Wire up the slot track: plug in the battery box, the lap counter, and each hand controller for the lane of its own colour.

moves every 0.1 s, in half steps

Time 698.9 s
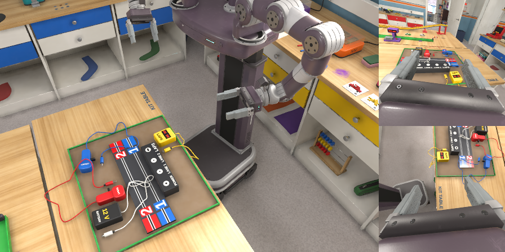C547 R451678539519573435418476449094e452568580 L527690453404506474474501597094e595622448

R499500502 L499498502
B500500503
B501499510
B502499521
B504498532
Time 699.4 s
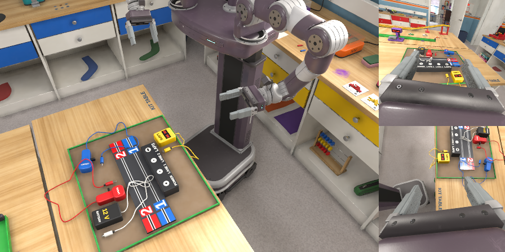C547 R451678535522573435420476445094e451568577 L531690452405506470470501595094e598622450

B505497541
B506497550
B506497558
B507496565
R501498501 B508495571
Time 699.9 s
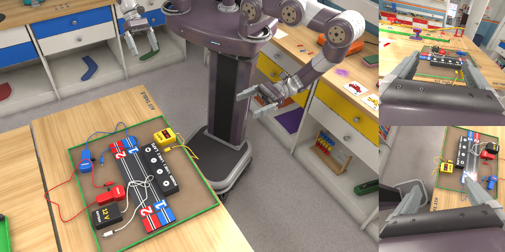C547 R455678517535573442433476430094e446568559 L550690453413506451451501587094e615622464

B509495576
B509495579
B509495580
B509496580
B509496579
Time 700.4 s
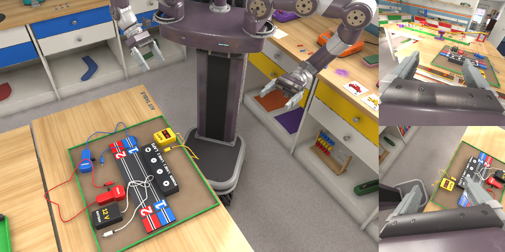C547 R466678494551573454457476413094e446568532 L576690460432506427427501569094e635622489

B509495576
B508495572
B508496566
B507497560
B506497552
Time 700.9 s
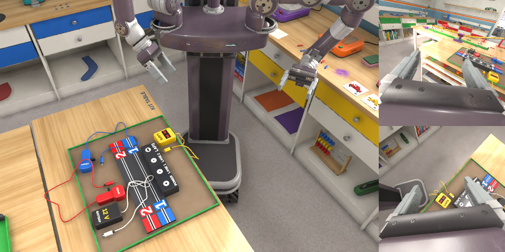C547 R481678477561573469480476405094e452568508 L596690472452506413412501548094e646622516

B505497544
B504498534
B502499524
B501499513
B501498507
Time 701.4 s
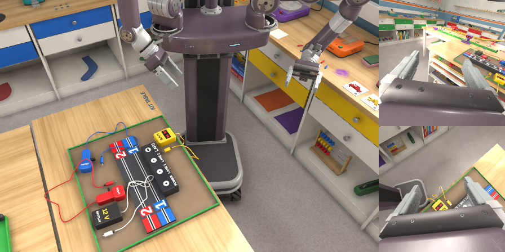C547 R488678472563573475489476404094e457568498 L602690478461506408408501540094e648622529

B502496514
B503492530
B505487546
B507484558
L496498500 B508482566
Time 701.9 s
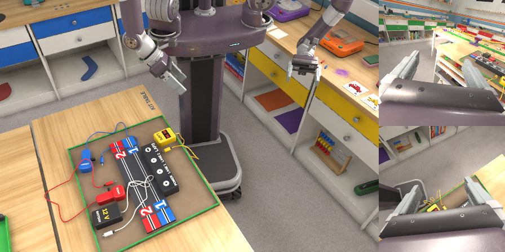C547 R494678465566573484504476403094e459568488 L607690488475506403403501525094e645622543

B508481568
B508482566
B507484560
B506487549
B504490534
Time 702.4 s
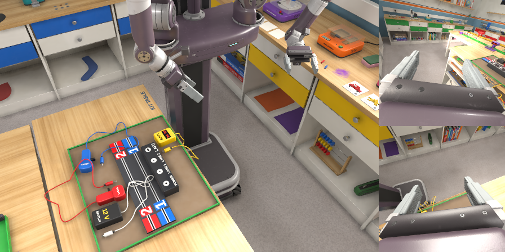C547 R506678456568573499525476406094e467568470 L610690503497506400400501504094e635622566

B502495517
hold
hold
hold
hold
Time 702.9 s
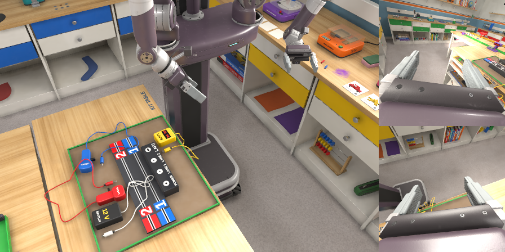C547 R507678455568573500527476407094e468568468 L611690505498506400400501502094e634622569

hold
R491532508500500500460
R486558516500500500460
R487544513500500500460
R494514504500500500488
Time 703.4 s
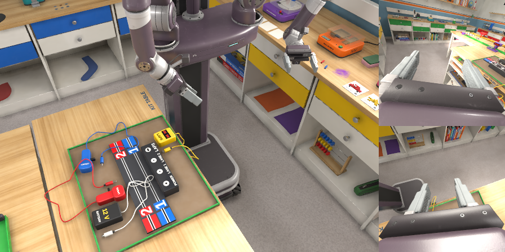C547 R505686457568573501527476407052e466575462 L611690504498506400400501502094e634622569

R497504503500498500468
R492528512504488501500
R487554521509474503500
R485550520513458504500e508546456 Le502500501
R486532516515448507500
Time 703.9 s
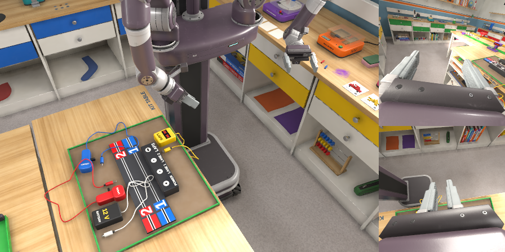C547 R503695461566573517544482412022e465583454 L611690505498506400400501502094e634622569

R486522516513442511500
R488518517509438511500
R487518515504436512500
R484518511500436513500
R482518511496436511500
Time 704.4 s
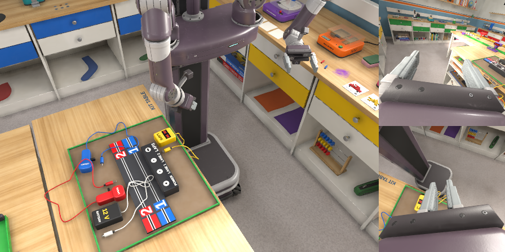C547 R499701465532578555589495455022e478588446 L611690504498506400400501502094e634622569

R482518509492436510500
R483518507489436509500
R482520504487436508500
R482520503486434504500
R485522501485434499500
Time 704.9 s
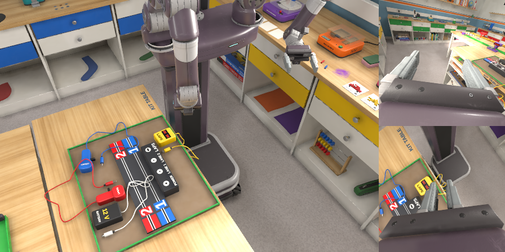C547 R496706466496584554600500508022e494590448 L611690504498506400400501502094e634622569

R485526501484434492500
R485530499482434485500
R488534498478440476500
R492534499474448470500
R494528498473462472500
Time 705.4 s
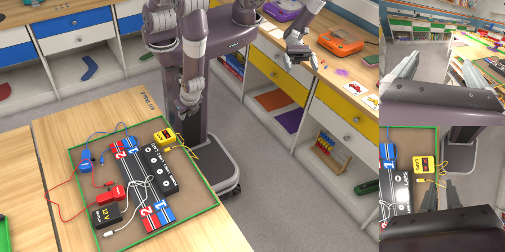C547 R493715466486595527576492565022e500591452 L611690504498506400400501502094e634622569

R497520497471472478500
R497518495471476480500
R497522495467468479500
R494528494464458482500
R491532495466446493500
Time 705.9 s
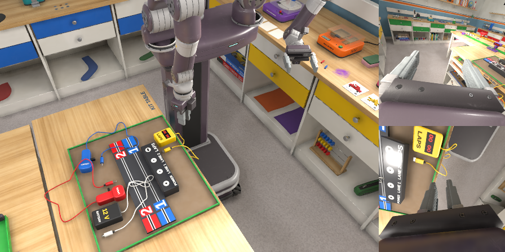C547 R493722464500600497550503587022e498596454 L611690505498506400400501502094e634622569

R487536496475438506500
R484534497480436521500
R482530496484438530500
R483526494486440537500
R483524494488444542500e572544549 Le502500501
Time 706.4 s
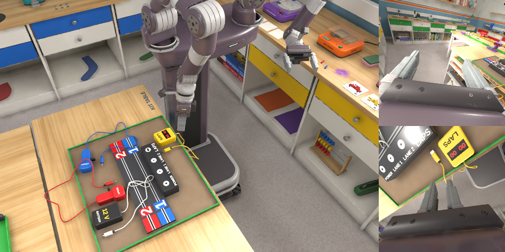C547 R489731463484596477491522597022e511610457 L611690504498506400400501502094e634622569

R481522494492448548500
R481520494496452551500
R479522493499460552500
R477524492503468554500
R477528492505480544500
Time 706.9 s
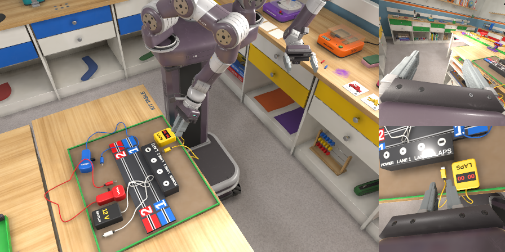C547 R484737461453581465448507585022e531625468 L611690505498506400400501502094e634622569

R477532492504492531500
R483522494503498516500
R492508497
hold
hold
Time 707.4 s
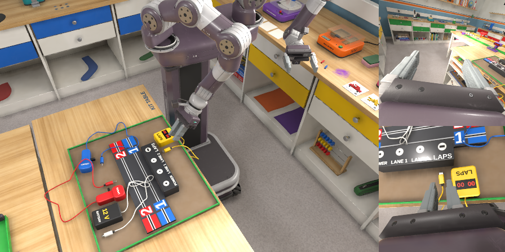C547 R482741460446576465446500584022e534633467 L611690504498506400400501502094e634622569

R499516496500504500500
R495532490500506500500
R480534485
R468530481501502498500
R470528484
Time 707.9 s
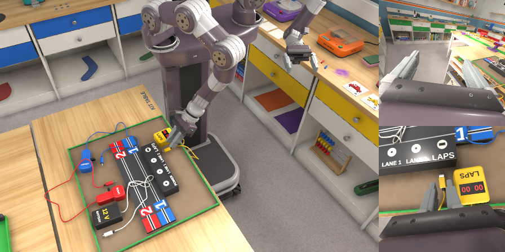C547 R477749456444577468449500586022e529640461 L611690504498506400400501502094e634622569

R477526488
R487522496
R496518499
R498514499
R498510499
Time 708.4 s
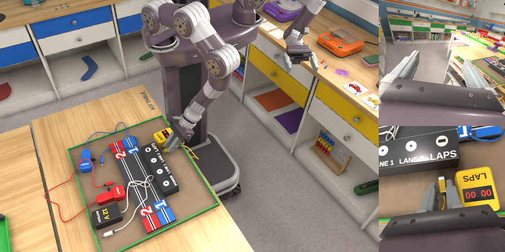C547 R475754455444577467449500586022e525646458 L611690505498506400400501502094e634622569

hold
hold
R497500501
R496494501502502501500
hold
hold
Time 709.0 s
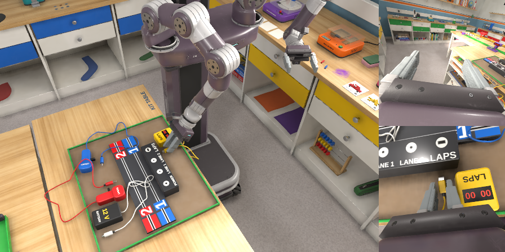C547 R475754455444576468450500587022e525645457 L611690504498506400400501502094e634622569

R498504499
R498508499
hold
hold
R497504501501500498478
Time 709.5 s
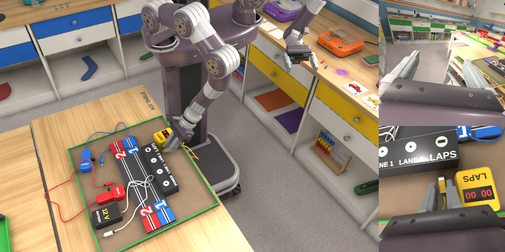C547 R475754455444576468450500587022e525646458 L611690505498506400400501502094e634622569

hold
hold
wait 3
R496502501
R496492501
R496476501500502500500
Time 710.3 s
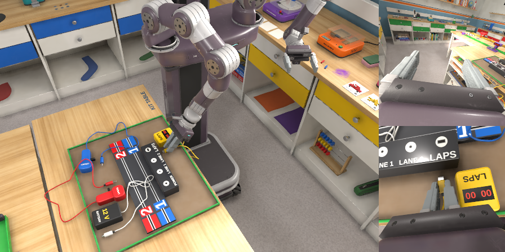C547 R475754455444577468450500587015e525645457 L611690505498506400400501502094e634622569

R496450499494506498500
R496432499487514494500
R494438498473530487500
R492452499459546482500
R491462497454552479500
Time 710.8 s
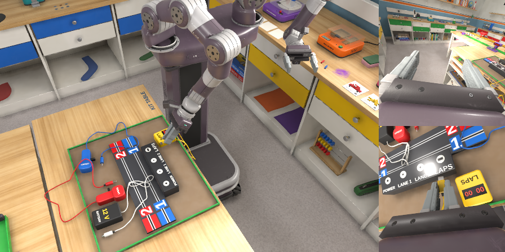C547 R474740455444576466471521593015e525632458 L611690505498506400400501502094e634622569

R491468497455552477500
R491472497456552475500
R489474496454552474500
R487476496456552475500
R487478496456552475500
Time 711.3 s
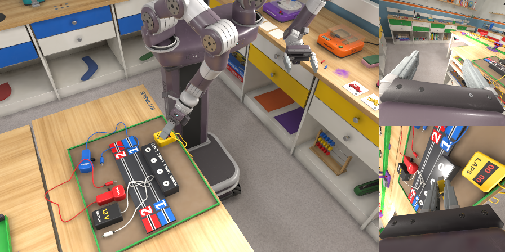C547 R472732454444574462524558578015e521625459 L611690505498506400400501502094e634622569

R487478496455552477500
R484480497455552477500
R482482496456552475500
R481484494456552475500e473484504 Le502500501
R480486496458552475500
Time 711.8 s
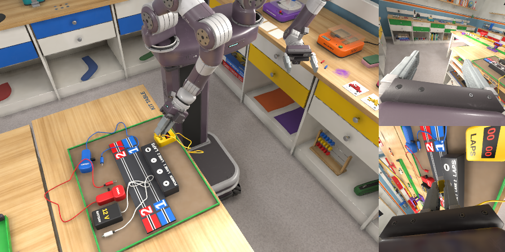C547 R468727452441571460566570527015e516621460 L611690505498506400400501502094e634622569

R480488496458552475500
R478490495455552477500
R477492494455552477500
R474496496457554477500
R474500496456554479500
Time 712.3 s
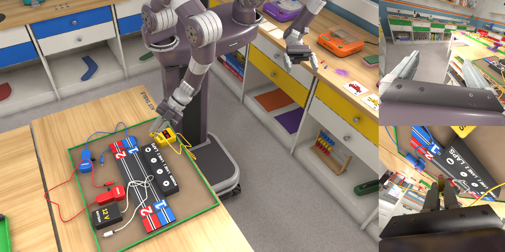C547 R462725451437568463578551464015e509619459 L611690505498506400400501502094e634622569

R474506496456552479500
R477512494454550479500
R478520495452550480500
R482528496454546480500
R490536499465534484500
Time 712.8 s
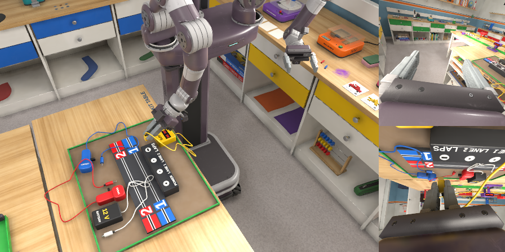C547 R457729449433565465554512417015e503624458 L611690505498506400400501502094e634622569

R496538501478520489500
R497524501487508494500
R497508501
hold
hold
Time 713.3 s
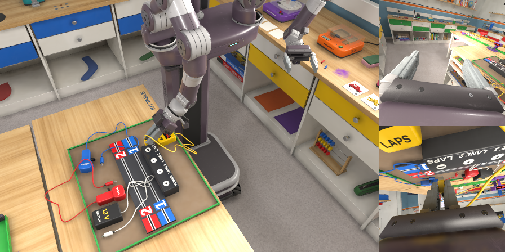C547 R456734449433565464547500412015e503630459 L611690505498506400400501502094e634622569

hold
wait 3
R496500499
hold
hold
hold
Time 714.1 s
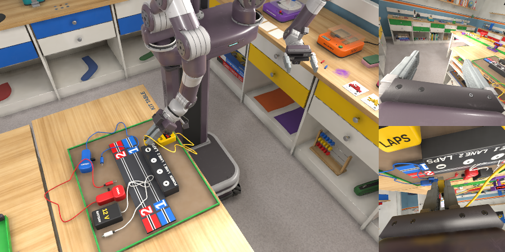C547 R456734449433565464547500412015e502630459 L611690505498506400400501502094e634622569

R503512499500502500500
R508522496
R505522497
R500516500
R498512499
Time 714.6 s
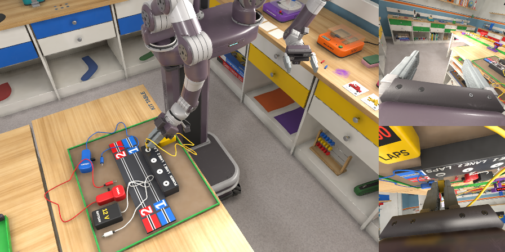C547 R457739449432564465546500411015e504634459 L611690504498506400400501502094e634622569

R498510499
R498508499
R497508501
hold
hold
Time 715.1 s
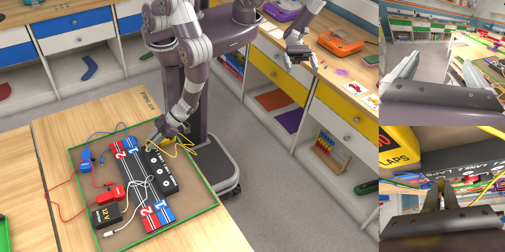C547 R457740448432564464546500411015e504636459 L611690505498506400400501502094e634622569

hold
R497508501501502496500
R497514501
R497518501504500495500
R497520501
R497522501
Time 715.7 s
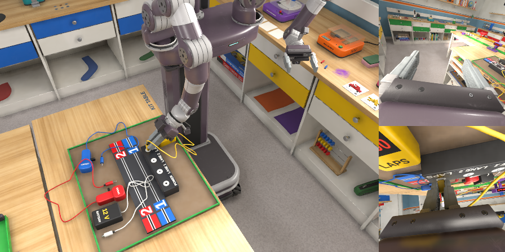C547 R457742448432564465546499411015e504638459 L611690505498506400400501502094e634622569

R498518499
hold
hold
hold
R498506499504500495500
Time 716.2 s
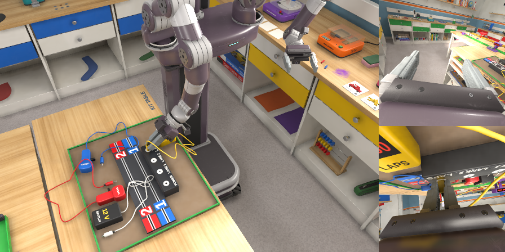C547 R457742448432564465546500411015e504638459 L611690505498506400400501502094e635622569

R497498501503500497500
R497496501
R497496501500500500500
hold
hold
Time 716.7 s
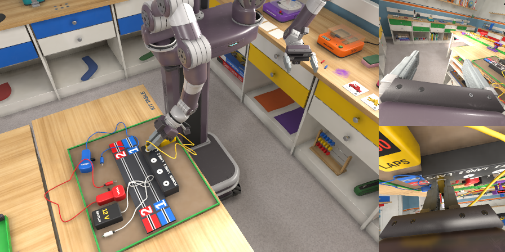C547 R457742448433565466546500411015e503637458 L611690504498506400400501502094e634622569

R499496502499500502513
hold
hold
hold
R498500499
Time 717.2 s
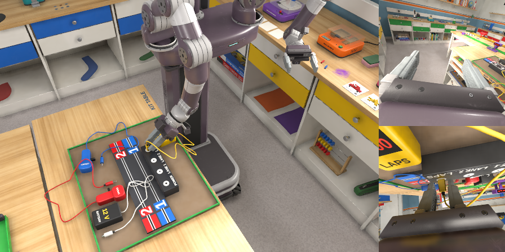C547 R457742449432565465546500411028e504637459 L611690505498506400400501502094e634622569

R505492504
R516482509
R537462521
R554446526498498499500
R556438523496488492500
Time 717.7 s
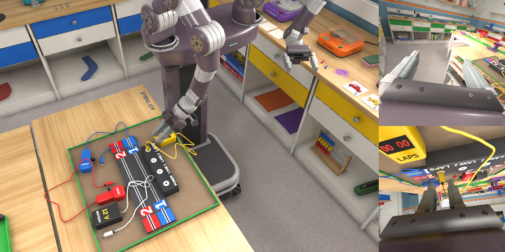C547 R467732453434565463548499412028e513629465 L611690504498506400400501502094e634622569

R542438512497480484495
R505440491497492470500
R468444468498508455497
R451458458494522448500
R449474458490532448500
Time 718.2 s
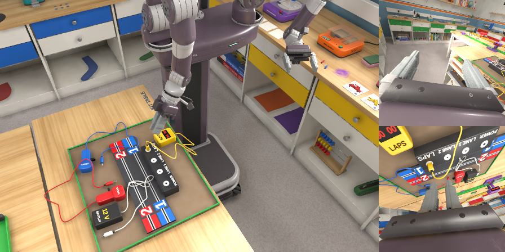C547 R464718447459583461540478411020e493604466 L610690504498506400400501502094e635622569

R448484453488532448500e360452502
R442488445487528449500e368466505
R428492436490516461500e382484505
R418500431496502473500
R411510432510490489500
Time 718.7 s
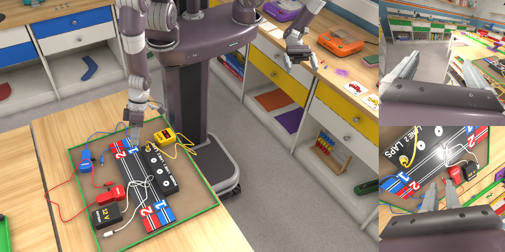C547 R445717431484591461515463408020e460597467 L611690505498506400400501502094e634622569

R413516439519484500500
R435518453520486502500
R461516470517490499500
R475516479516492497500e471510459 Le498500499
R474514483516492495500
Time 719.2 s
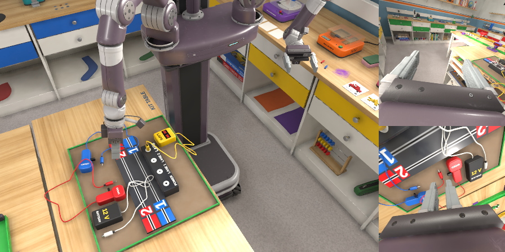C547 R431721422489596476525479405020e449601459 L611690505498506400400501502094e634622569

R470516482518492496500
R471516480516494495500
R477512482510494495500
R484514491506496496500
R487516500506496500500
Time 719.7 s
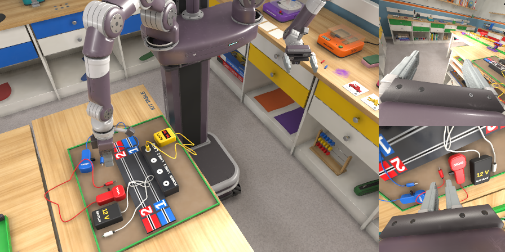C547 R425725418494599486529489405020e442605449 L610690504498506400400501502094e634622569

R488516498508496501500
R490516492508496496500
R490516491506498494500
R490516492506496496500
R487516494507496498500
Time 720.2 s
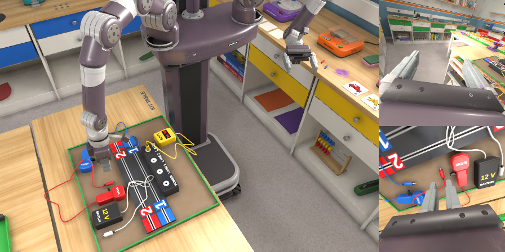C547 R422731416497600494532495406020e439611446 L611690504498506400400501502094e634622569

R489516494508496496500
R489530494508496496500
R491550497508496496500
R494540498505496497500
R498516499
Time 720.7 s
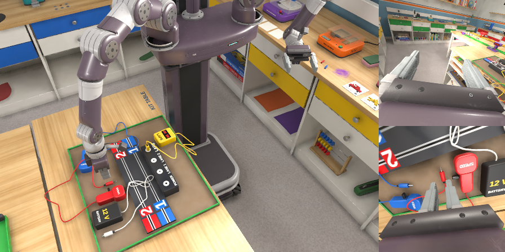C547 R420740414500600500536500407020e437621444 L610690504498507400400501502094e634622569

hold
hold
hold
hold
hold
R501498503
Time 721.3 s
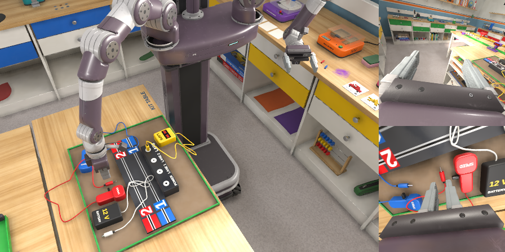C547 R420740414500600500536500407020e437622444 L611690504498506400400501502094e634622569

hold
hold
hold
R498538499500498500500
R497576497
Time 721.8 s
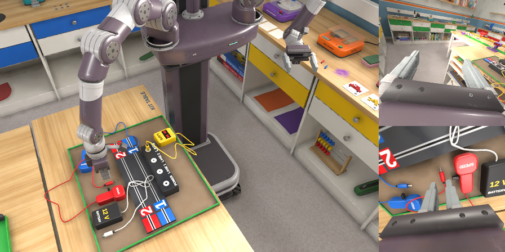C547 R420742414500600500536500407020e437624443 L611690505498506400400501502094e634622569

R496576499500498500500
R498552499
R500532500
R500518500
R499508502
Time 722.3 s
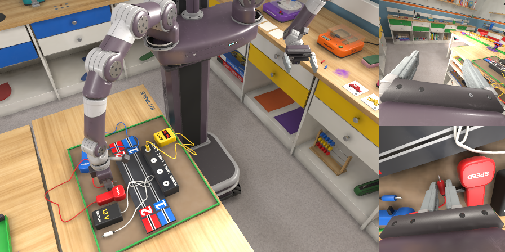C547 R420756414500600500537500407020e436637443 L611690504498506400400501502094e634622569

hold
hold
hold
R499506502501500498480
hold
